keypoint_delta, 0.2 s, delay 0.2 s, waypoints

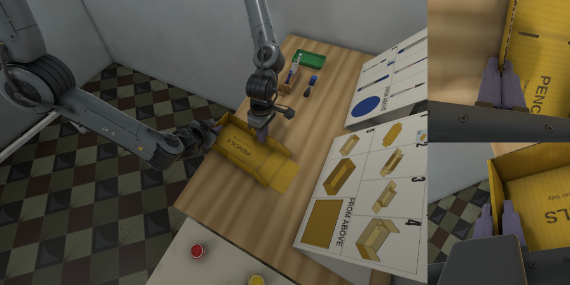R -11 613 460, 47 56 69, 76 14 -63, 14. L 153 617 412, 16 97 -18, -64 -4 -77, 5. Base. Camera 1445, -3 84 54, 100 4 0

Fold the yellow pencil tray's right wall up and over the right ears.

R500501501505501495493499504 L499499499503500504496500496 B500500500
